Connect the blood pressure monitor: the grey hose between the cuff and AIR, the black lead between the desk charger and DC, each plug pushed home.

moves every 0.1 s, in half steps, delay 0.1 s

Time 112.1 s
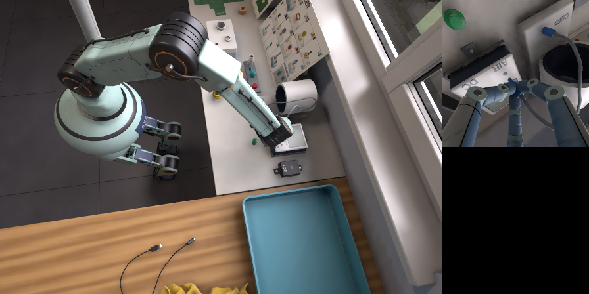C571 R562706342535584542559445560006t500492644i511505645m489505645e477598338

hold
R500504500499502503500
R500508500
R503510501497502503500
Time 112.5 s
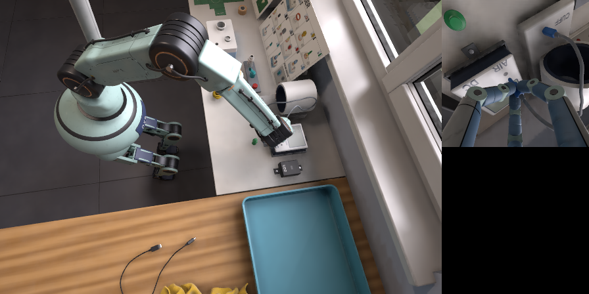C571 R562706342534584542560446560006t500492644i511505645m489505645e477598338

R503512501496502506500
R501512502498502505500
R500510500
R499506498
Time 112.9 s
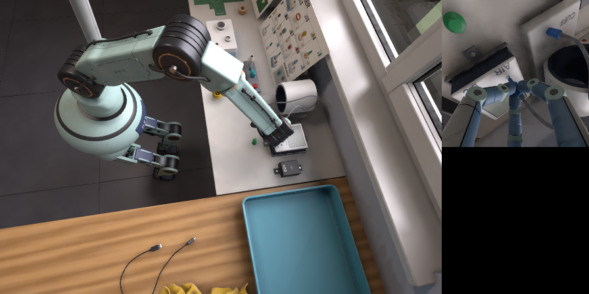C571 R562709342532586540562449560006t500492644i511505645m489505645e478600339

R500506500
R500506500
R500506500
hold
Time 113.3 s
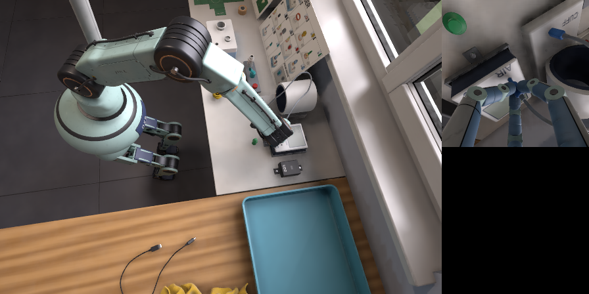C571 R562710342532586540562449560006t500492644i511505645m489506645e478601339

hold
hold
hold
R500504500t500501499i477494485m524493484
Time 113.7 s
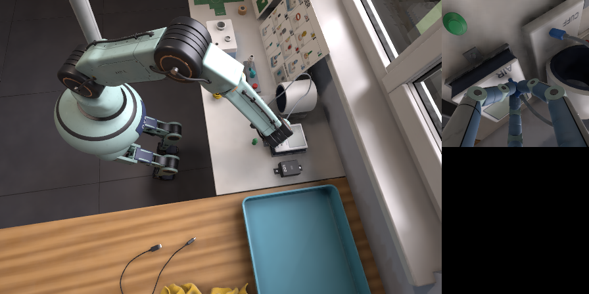C571 R562710342532586540562449560006t500492644i511506645m489506645e478601339

R500508500t500504498i474493483m526492482
R500512500i474493482m527492481
R500514500i475494484m525493483
R500514500
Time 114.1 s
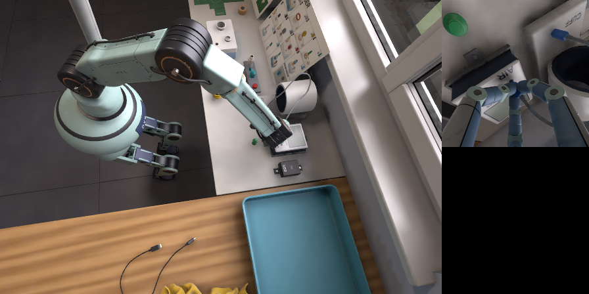C571 R562712342532586540562449560005t500493644i511505645m489505645e479601338

R500516500t500502499
R500518500
R500518500
hold
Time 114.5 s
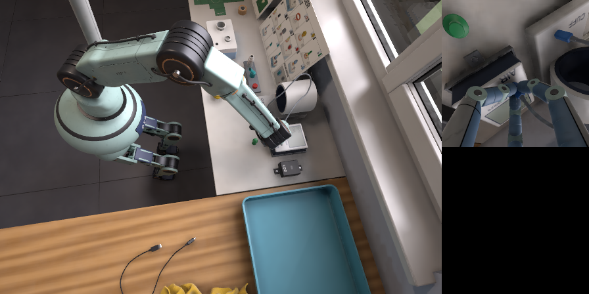C571 R562713342533586540562449559005t500493643i511506645m489506645e479602338

Rt500501500m525493484
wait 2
R500508500i474493484
R500504500
R503500501
R502496499m526493483
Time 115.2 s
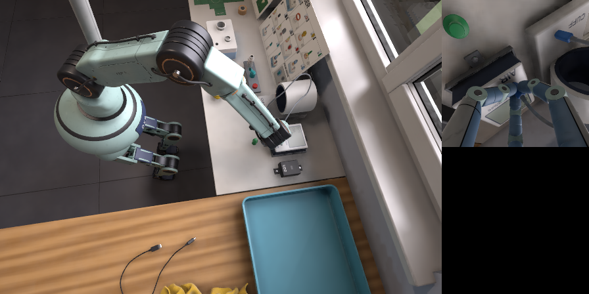C571 R561713342533586540562449559005t500493644i511506645m489506645e479602338

Ri474494483
R500498500
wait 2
Rt500501500i486496493m513496493
Rt500501500i499500500m501500500
Rt500498500i502501500m498501500
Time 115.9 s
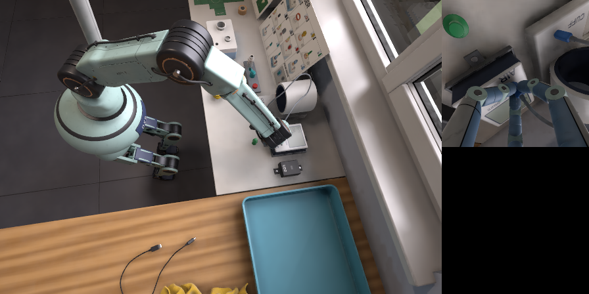C571 R562713342532586540562449560005t500492644i511506645m489506645e479602338

Rt500496500i503503500m497502500
Rt500487501i507505500m493505500
Rt500487502i509507501m491506501
Ri505504501m495504501
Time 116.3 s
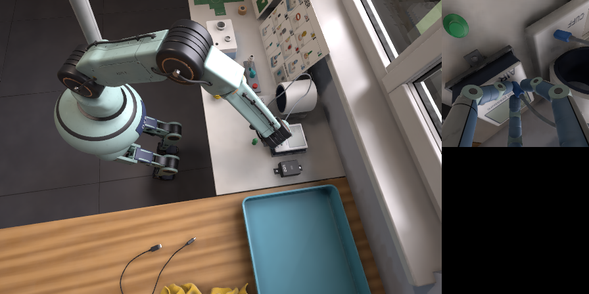C571 R562713342532586540562449560020t500484645i517509645m484509645e479602338

Rt500495501
Rt500495501
Rt500494502
R496494495t500494502
R492482490t500494502
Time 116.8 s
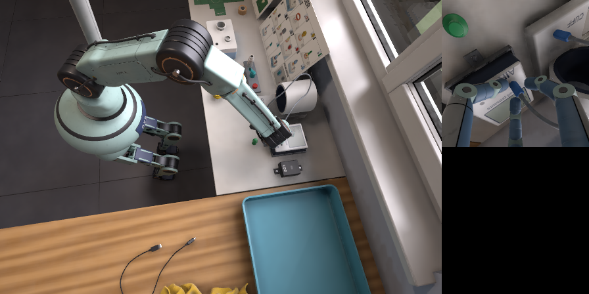C571 R562712342532586540562449560029t500479645i520512646m480512646e479602338

R487468484t500495502
R483458479501502502500t500501500
R477456475502508506500
R467462468506516508500
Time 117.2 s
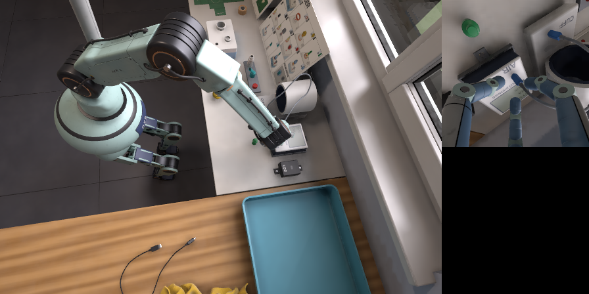C571 R558705338532586540564449558032t500474647i520512646m480512646e476597337

R458470463509524511500
R455472460513530514500
R454474458513532514500t500501500
R454478458513532514500
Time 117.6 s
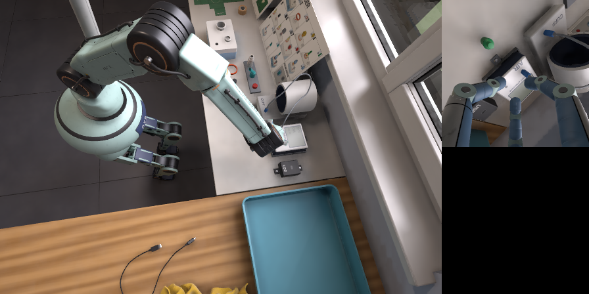C571 R549698330533586540578452541031t500476647i520512646m480512646e470590335

R452480459513532516500
R453482461513532516500
R453482461513532514500
R452482459513532514500
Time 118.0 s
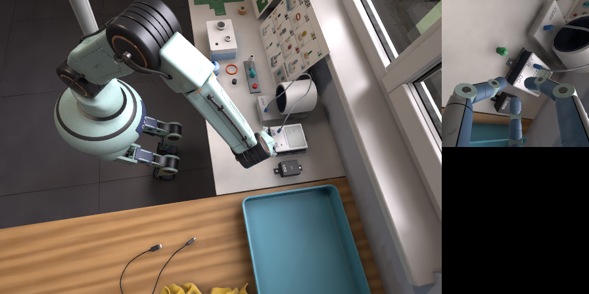C571 R539694320533586540590459515031t500477647i520512646m480512646e463584332

R452486459513532514500
R453486461513534514500
R453488461513532514500
R453490461513532514500
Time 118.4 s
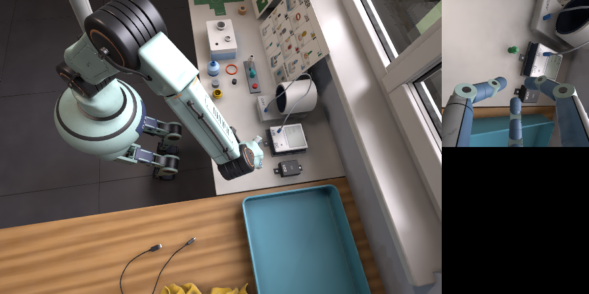C571 R529690311534585539594468488031t500477647i520512646m480512646e457580329

R455490460512532512500
R453492461512534512500
R454492463512532512500
R452492464514532513500
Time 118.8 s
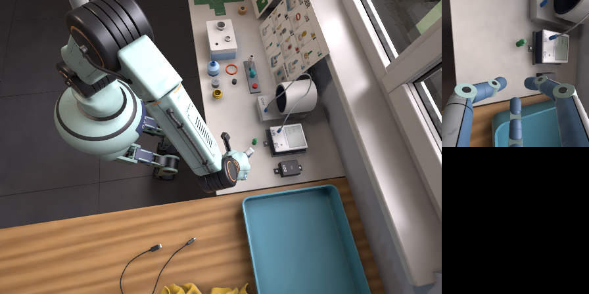C571 R519688302536585538590479462031t500477647i520512646m480512646e452577326

R454494463514532512500
R453496461514534512500
R454498463514534512500
R454498463514532512500
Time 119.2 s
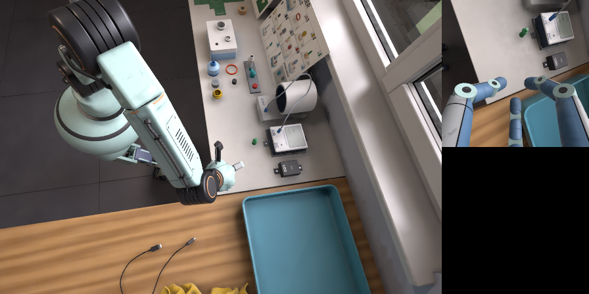C571 R508687294538584538578492438031t500477647i520512646m480512646e448576323

R454498463514532512500
R454500463514532512500
R454502463515534509500
R454502463515534509500
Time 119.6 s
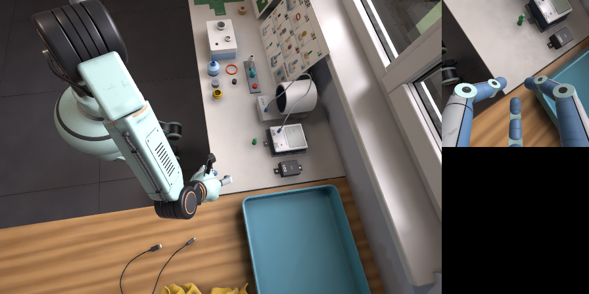C571 R498687286541583537561505421031t500477647i520512646m480512646e443575319

R454502463515532511500
R454502463515532511500
R454504463515532509500
R454506463515534509500
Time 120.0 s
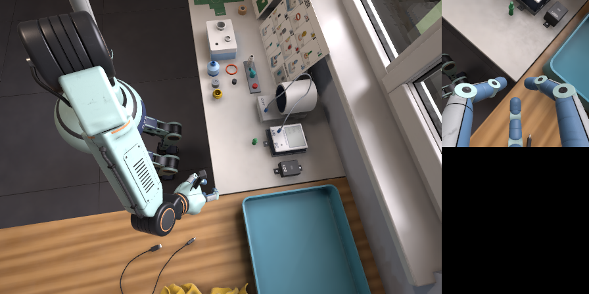C571 R488687277544582536538519410031t500477647i520512646m480512646e439576314

R454508463516534508500
R454508463516532508500
R454508463516532506500
R453510461516532506500
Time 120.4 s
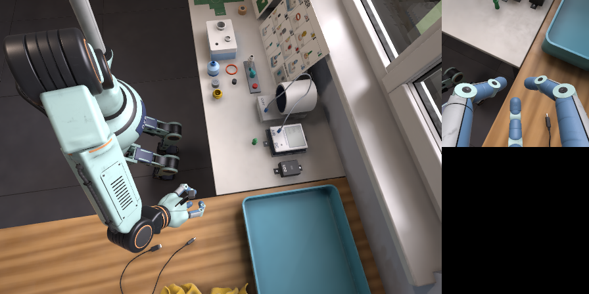C571 R478689269548581535513532406031t500477647i520512646m480512646e435577309

R453512461518532507500
R454514463518532507500
R453514461518534506500
R453516461518534506500
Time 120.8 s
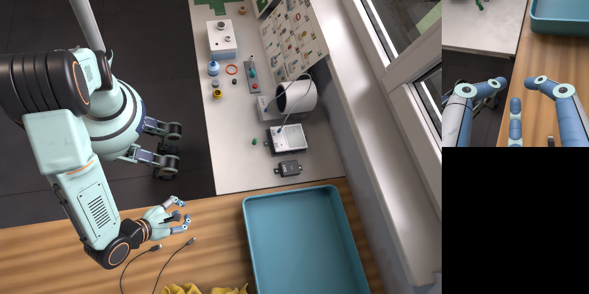C571 R468691260552579533488545411031t500477647i520512646m480512646e430580302

R452520459518532507500
R452522459518532507500
R453522461519532505500
R451524460519532503500
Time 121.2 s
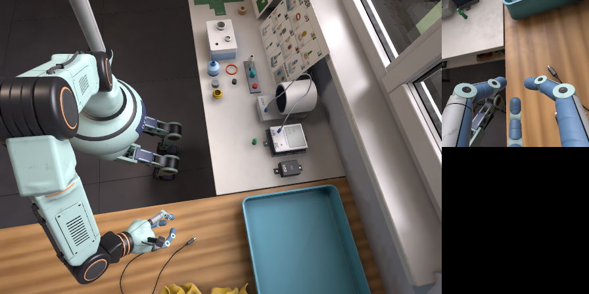C571 R458696251556577530465556425031t500477647i520512646m480512646e424585294

R452528459519530503500
R452532459519530505500
R454536457521532504500
R454538457521530504500
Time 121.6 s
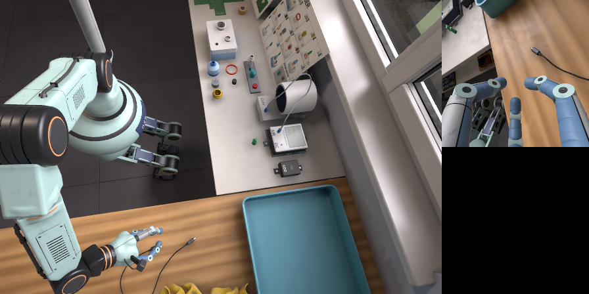C571 R448702241561574528447564444031t500477647i520512646m480512646e417593286

R454544458521530504500
R459550459521530504500
R471552467516524502500
R490550480509514501500
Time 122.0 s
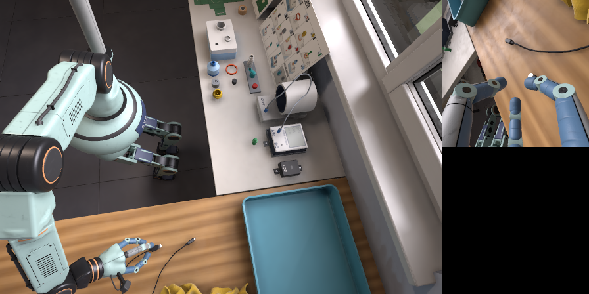C571 R439712232565571526436570469031t500477647i520512646m480512646e409604277

R504542494505508502500
R510532502
R508518503
hold
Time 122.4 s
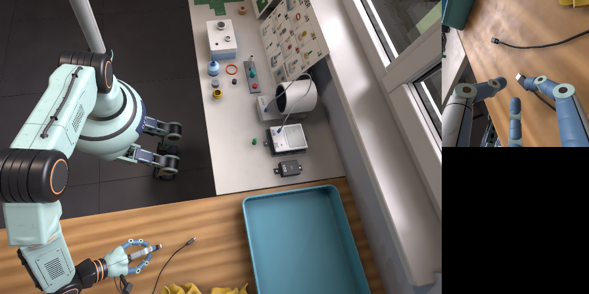C571 R439720231566571526434571475031t500477647i520512646m480512646e408612273

hold
R500500500
hold
R499504498
R495512493
R497520493500498500500
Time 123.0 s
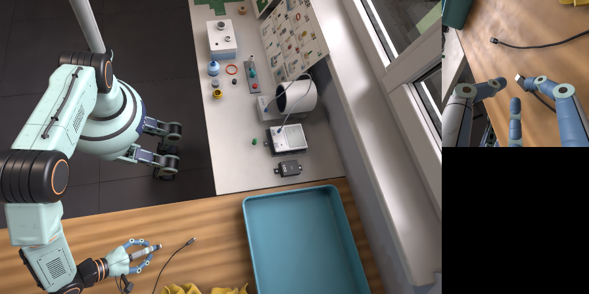C571 R439721231566571525434570475031t500477647i520512646m480512646e408613273

R506522498
R512520502
R512514503
R510510502
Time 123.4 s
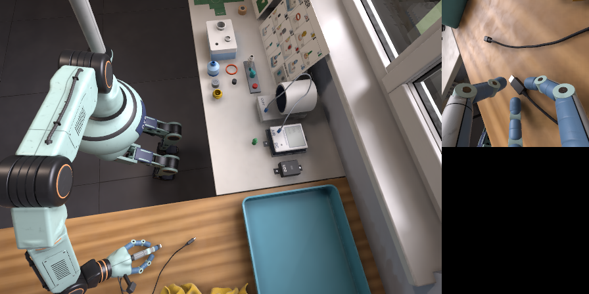C571 R440725230566571526434571474031t500477647i520512646m480512646e409617272

hold
Ri501501501m499501501
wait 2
R501506502t500511500i491496501m509496501
R501510502t500505498i497499499m504499499
